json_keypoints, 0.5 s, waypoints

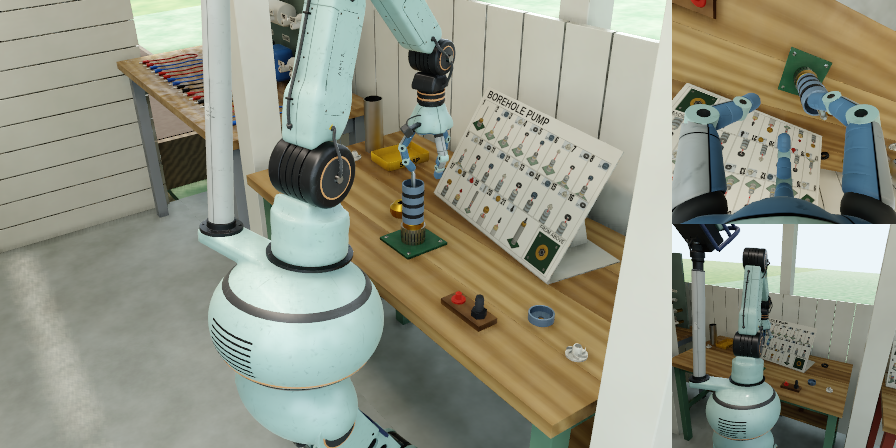R 342 17 228, 1 1 -100, 43 90 1, 62, tips 0 -39 146, 34 19 146, -33 19 146. Base. Camera -788 -853 880, 60 63 -49, 70 -71 -6
{"arm": {"points": [341.1, 15.9, 348.3, 324.2, -19.3, 227.8, 359.6, 54.2, 228.9], "thumb": [0.0, -38.6, 146.2], "index": [34.0, 19.3, 146.3], "middle": [-33.4, 19.4, 146.5]}, "base": [0.0, 0.0, 0.000]}

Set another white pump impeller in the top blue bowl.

{"arm": {"points": [298.8, -164.0, 287.8, 281.4, -200.1, 167.6, 316.8, -126.5, 168.1], "thumb": [0.0, -38.7, 146.1], "index": [33.8, 19.1, 146.2], "middle": [-33.8, 19.6, 146.5]}}
